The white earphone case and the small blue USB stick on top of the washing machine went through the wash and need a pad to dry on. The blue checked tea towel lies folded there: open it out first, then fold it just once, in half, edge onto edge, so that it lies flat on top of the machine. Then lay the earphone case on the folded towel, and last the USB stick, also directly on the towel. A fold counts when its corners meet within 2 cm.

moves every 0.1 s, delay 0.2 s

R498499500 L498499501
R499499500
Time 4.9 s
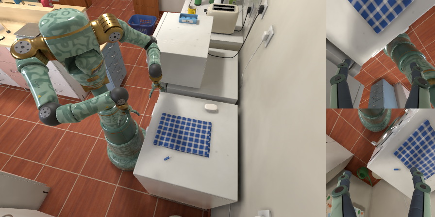C555 R456656351500600500586500551083t500451596i500549597e394619337 L486678407500600500414500449083t500550596i500451597e476639469

R500499497498500498500
R503499491495500495500 L499499500
R505498485491500492500
R508497478488500490500
R511495472485499487500
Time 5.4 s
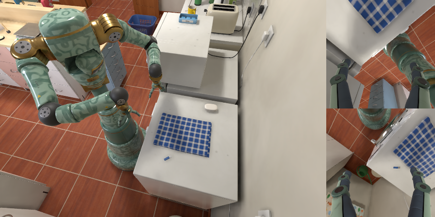C555 R457656350503600497586499551083t500450596i500549597e394618336 L486678407500600500414500449083t500550596i500451597e476639469

R513491467481498485500
R514485462477496483500
R516478459474493481500
R516471458470491480500
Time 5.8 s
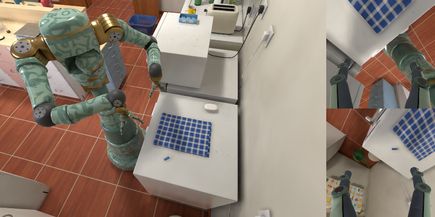C555 R462654338521595476585495553083t500450596i500549597e391616334 L486678407500600500414500449083t500550596i500451597e476639469

R514463460467488481500
R513456464464485482500
R511450471460481484500
R509448480457478486500
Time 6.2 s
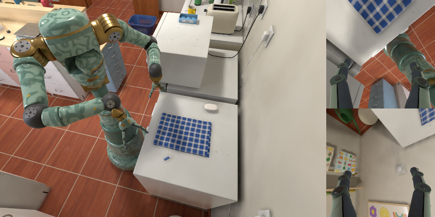C555 R470642319549568445576498565083t500450596i500549597e386612331 L486678407500600500414500449083t500550596i500451597e476639469

R505448491455476490500e483487493
R502451502453475494500e481484493
R498458512452474499500e481485494
R495469520451474504500e479486495
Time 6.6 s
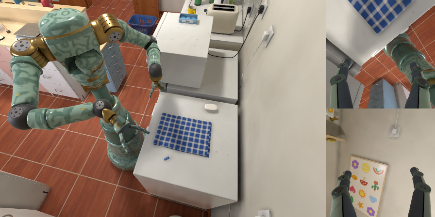C555 R475620310577517439555530578083t500450596i500549597e379607328 L486678407500600500414500449083t500550596i500451597e476639469

R491482524450475508500e479487496
R487495525450476512500e478488497
R483507523450478516500e479489499
R479517517451481519500e479490499 Le500498499
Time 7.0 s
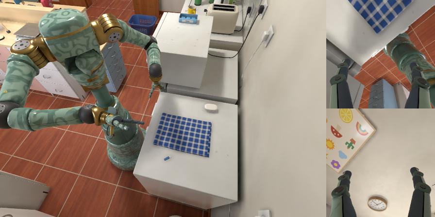C555 R474606318595488473525581553083t500450596i500549597e370601325 L486678407500600500414500449083t500550596i500451597e476639469

R476526509452484521500e481492500
R473531501454488523500 Le501504499
R471530493456491523500e481492502 Le500498500
R469529486459493523500e481498502 Le500498498
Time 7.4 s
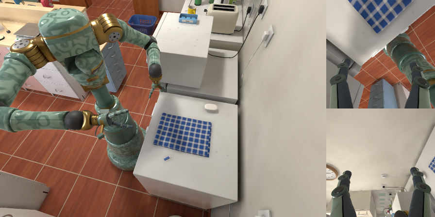C555 R466613325600508504493599487083t500450596i500549597e361596325 L486678407500600500414500449083t500550596i500451597e476640469

R468528480462496523500
R468522476465498521500
R469517474468499519500
R472512474472500517500
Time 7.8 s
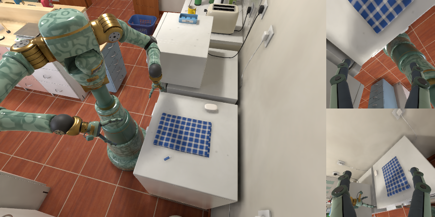C555 R453626319590543498467566433083t500450596i500549597e353593326 L486678407500600500414500449083t500550596i500451597e476639469

R474508476476502515500
R478504479479502512500
R481502482483502509500
R486500487488502507500
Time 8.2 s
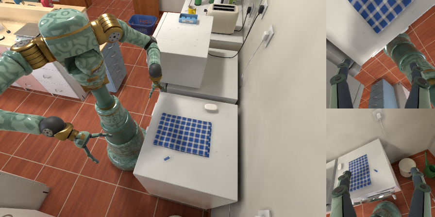C555 R441633307577559476455523414083t500450596i500549597e348591327 L486678407500600500414500449083t500550596i500451597e476639469

R490500492492502505500
R495499497
hold
hold
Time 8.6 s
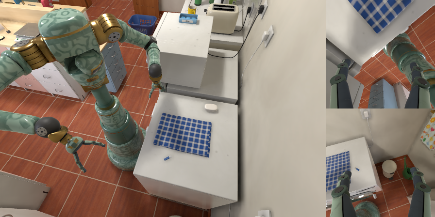C555 R435633300569562462452501413083t500450596i500549597e345591328 L486678407500600500414500449083t500550596i500451597e476639469

hold
hold
hold
R499499502
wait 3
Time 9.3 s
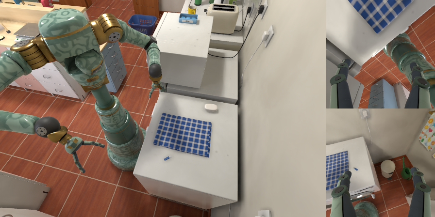C555 R435633300569562462451500413083t500450596i500549597e345591328 L486678407500600500414500449083t500550596i500451597e476639469

L500500499499500499500
L502502493497502498500
L504503485494504497500
L508504476490506494500
L511505466486509491500e504506485
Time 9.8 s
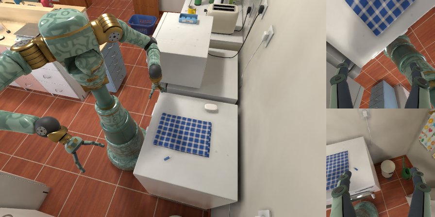C555 R435633300569562462451500413083t500450596i500549597e345591328 L486679405502600497413500451083t500550596i500451597e476640469

L513504457483512488500e506506481
L515501448481515485500e506508476
L515497440479519481500e507508471
L514491433478523477500e508507467
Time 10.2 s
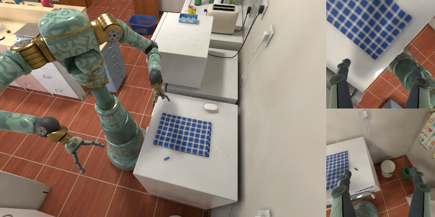C555 R435633300569562462451500413083t500450596i500549597e345591328 L492681388514596475407504464083t500550596i500451597e477642463

R498499501 L511483427477526472500e509505464
L505473423476530466500e509502460
L496464421476534461500e510498458
L485457423477538456500e510493455
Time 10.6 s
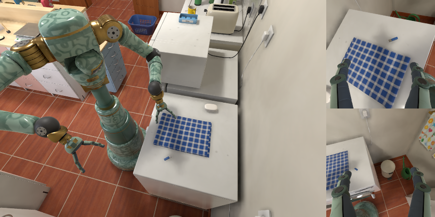C555 R434633300569562462451500413083t500450596i500549597e344591328 L498675358530573439406532492083t500550596i500451597e480645449

L473453427477541451500e511488454
L461451435477543446500e511483453
L450455445479545443500e510478454
L443463458481546440500
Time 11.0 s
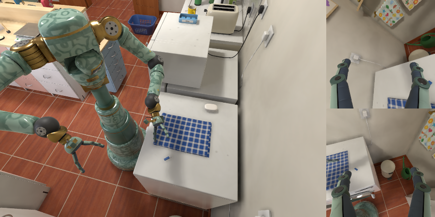C555 R434633300569562462451500413083t500450596i500549597e344591328 L490657325519528406451586516083t500550596i500451597e485642431

L443474472482547439500
L450488486485548438500e507464461
L463501499489547439500
R500499502 L480510508494546441500
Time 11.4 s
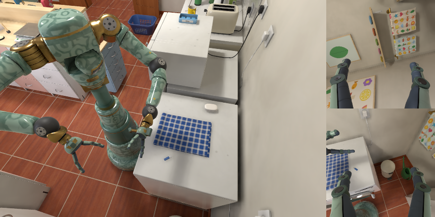C555 R434633300569562462451500413083t500450596i500549597e344591328 L466643308464508407541591492083t500550596i500451597e489631413

L500514515499543444500
L519514519503539447500e499458477
L534509522507535451500e497459481
L544501523510530457500e495463484
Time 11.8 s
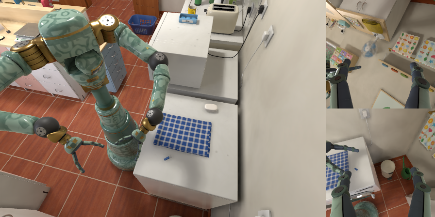C555 R434633300569562462451500413083t500450596i500549597e344591328 L461649312436549441576533444083t500550596i500451597e491615400

L549494524512524462500
L549487523513518468500
L545483522513513473500
L537482519511510479500
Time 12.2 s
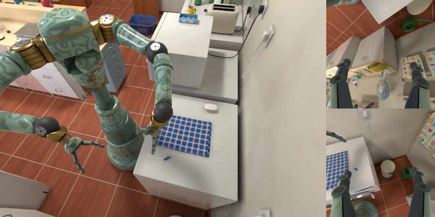C555 R434633300569562462451500413083t500450596i500549597e344591328 L480649322461589475557502418083t500550596i500451597e490599395

L527484514508507485500
L516489510505504491500
L507494506503501496500
hold
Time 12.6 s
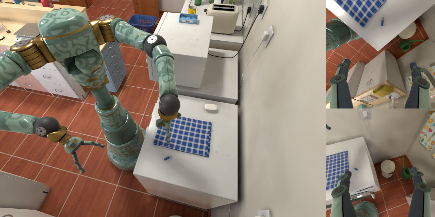C555 R434633300569562462451500413083t500450596i500549597e344591328 L495643328486599492546500411083t500550596i500451597e489591394

hold
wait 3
L498499504
hold
hold
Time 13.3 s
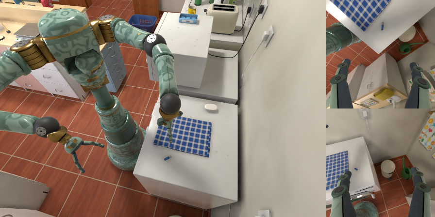C555 R434633300569562462451500413083t500450596i500549597e344591328 L497642329487599494546501411083t500550596i500451597e489589393

hold
hold
R500502501e502503499 L499502502e497502497
R500506502e501513499 L499506502e498508497
R500511502e500523499 L499511502e499516498
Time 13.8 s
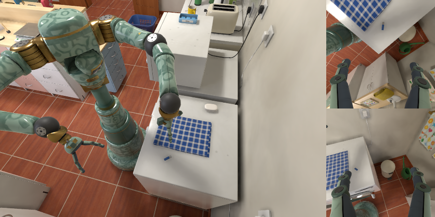C555 R434633300569562462451500413083t500450596i500549597e344591328 L496642329487599494546501411083t500550596i500451597e489589394

R499516501e499529499 L499516502e500522498
R499521501e500532499 L499521502e500525498
R500524502e501534499 L500524502e500527498
R500524502e501533499 L499524502e500528498
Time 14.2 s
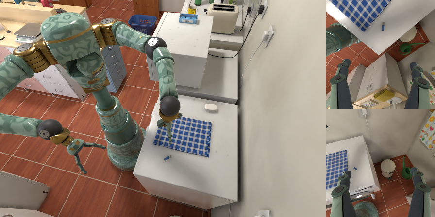C555 R434638300569562462451500413083t500450596i500549597e343599328 L496647329487599494546501411083t500550596i500451597e490595394

R500523502e501531499 L499522502e500527498
R499523502e501531499 L499522502e500527498
R499523501e501531499 L499524502e500528497
R500523501e502530499 L500523502e500527497
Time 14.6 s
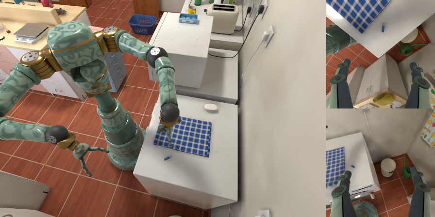C555 R434649300569562462451500413083t500450596i500549597e343613328 L496658329487599494546500411083t500550596i500451597e490605394

R500522501e502529499 L500522501e500526497
R500522502e501529499 L499522501e500526498
R499521502e501529499 L499522502e500526498
R499523501e502530499 L499523502e500527498
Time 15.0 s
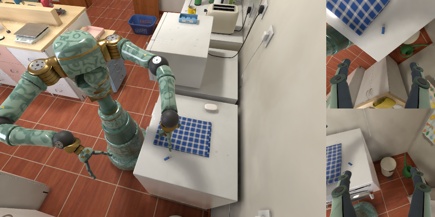C555 R434659300569562462451500413083t500450596i500549597e343626328 L496668329487599494546500411083t500550596i500451597e491616394

R500523501e502530499 L499523502e500526498
R500522501e502529499 L499522502e500525498
R500520502e502527499 L500520501e500524498
R499521502e502527499 L500521502e500525498
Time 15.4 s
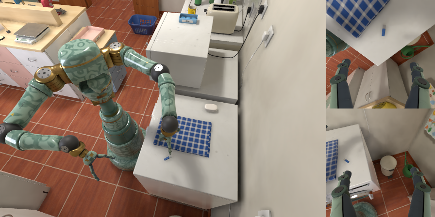C555 R434669300569562462451500413083t500450596i500549597e342638328 L496678329487599494546501411083t500550596i500451597e492627395

R499520501e502527499 L499520502e501524498
R500520501e502528499 L499520502e501525498
R500520502e502528499 L499520501e501525498
R500521502e502529499 L500520501e501526498
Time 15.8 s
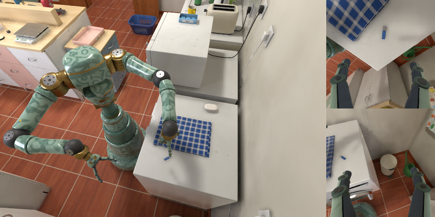C555 R434678300569562462451500413083t500450596i500549597e342650328 L496687330487599494546501411083t500550596i500451597e493637395

R500519501e502529499 L500518502e501525498
R500515501e502527499 L499515502e502522499
R499509502e502521499 L499509502e500517498
R499504502e502513500 L499503501e499510498
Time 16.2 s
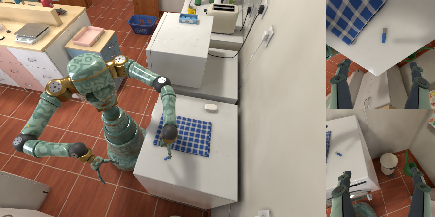C555 R434687300569562462451500413083t500450596i500549597e342662328 L496696329487599494546500411083t500550596i500451597e494648395

Re503504500
hold
hold
hold
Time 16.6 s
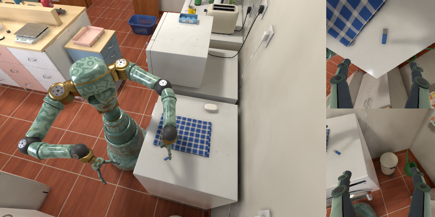C555 R434690300569562462451500413083t500450596i500549597e342667328 L496698329487599494546500411083t500550596i500451597e495652396

hold
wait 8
L500502502t500499500i500502500
L500505502t500491498i500512496
L500509501499501500500t500488496
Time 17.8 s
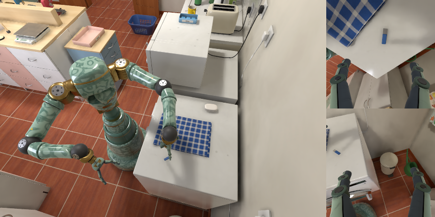C555 R434690300569562462451500413083t500450596i500549597e342667328 L496698329487599494546500411083t500550596i500451597e495652395

L501512500t500488494i500512492
L501517500500501500500t500490492i500512490
L502520501500501500500t500487491i500511492
L502522501499502500500i500510495
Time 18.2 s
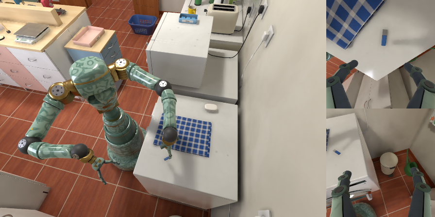C555 R434690300569562462451500413083t500450596i500549597e342667328 L497702329487599493545500411063t500538593i500464593e495654395

L502523500499502500500t500493496i500510498
L502523500t500492499i500506499
L502521500500501501500t500489498i500504498
L501518500t500495500i500502500
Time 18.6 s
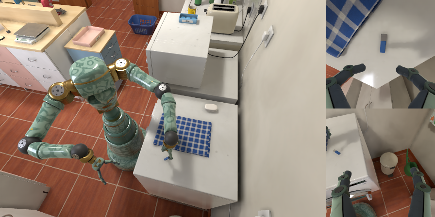C555 R434690300569562462451500413083t500450596i500549597e342667328 L498712329487599493543499410038t500525585i500477585e494659394

L500515501500501500500t500496499i500507498
L501510501t500492497i500515493
L500506501499501500500t500486492i500522485
Lt500504501i500496502
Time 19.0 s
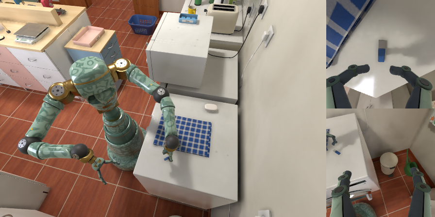C555 R434690300569562462451500413083t500450596i500549597e342667328 L498720328486599494541500409024t500517584i500482584e491663392

Lt500509504
hold
Li500492503
hold
